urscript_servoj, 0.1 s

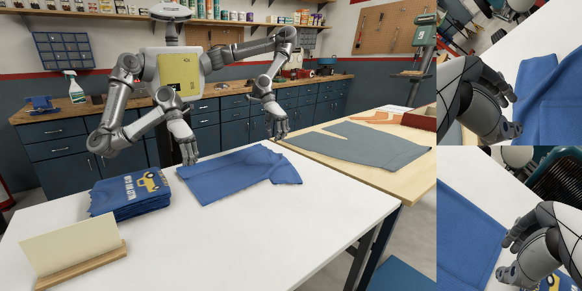R joints 29 34 -38 130 16 -103 57, 571 -173 108, 1 0 -100, 100 0 1, 30, tips 15 28 135, 25 74 135, 6 74 136, -11 74 131. L joints 93 68 -122 129 25 -52 112, 597 220 117, 1 0 -100, -100 0 -1, 30, tips 15 -28 134, 25 -74 135, 7 -74 135, -11 -74 131. Torso joints 718. Base. Camera 1194 -411 450, -79 46 -41, 51 86 -3
servoj([0.5096, 0.5854, -0.6696, 2.2672, 0.2852, -1.7921, 0.9905]) # right
rq_move(182) # right
set_thumb([0.015, 0.028, 0.135]) # right
set_index([0.025, 0.074, 0.135]) # right
set_middle([0.006, 0.074, 0.136]) # right
set_ring([-0.011, 0.074, 0.131]) # right
servoj([1.6249, 1.1922, -2.1353, 2.2504, 0.4442, -0.9162, 1.9556]) # left
rq_move(181) # left
set_thumb([0.015, -0.028, 0.134]) # left
set_index([0.025, -0.074, 0.135]) # left
set_middle([0.007, -0.074, 0.135]) # left
set_ring([-0.011, -0.074, 0.131]) # left
set_torso([0.718])
set_base([0.000, 0.000, 0.0000])

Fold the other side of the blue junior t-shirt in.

servoj([0.5454, 0.5795, -0.6529, 2.1867, 0.3149, -1.7442, 0.9695]) # right
servoj([1.6451, 1.1230, -2.1172, 2.1429, 0.5311, -0.8641, 1.9172]) # left
set_thumb([0.015, -0.027, 0.134]) # left
set_base([0.000, 0.000, -0.0003])
